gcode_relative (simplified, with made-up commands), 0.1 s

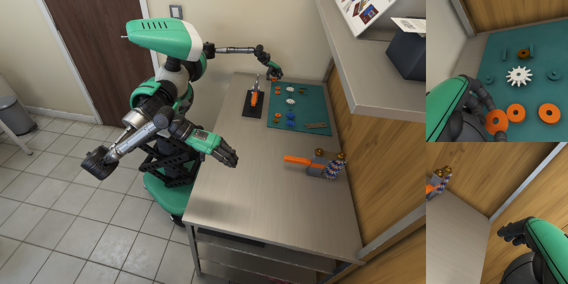R 413 -404 257, 31 1 -95, 95 1 31, 96, tips 15 -12 123, 21 106 124, 4 106 125, -13 107 122, -28 104 102. L 536 511 53, 16 -29 -94, -87 -48 0, 17, tips 17 -24 106, 17 -68 107, 6 -44 68, -10 -41 60, -21 -40 54. Base. Camera 539 -857 815, -21 67 -71, 96 29 -1

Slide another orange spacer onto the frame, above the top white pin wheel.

T2 G91 G1 X-7.3 Y-8.3 Z9.6 A0.1 B0.1 C-4.0 S13.1
T2 M100 (middle) 0.0 0.0 -0.9
T2 M100 (little) -0.3 0.0 -1.0
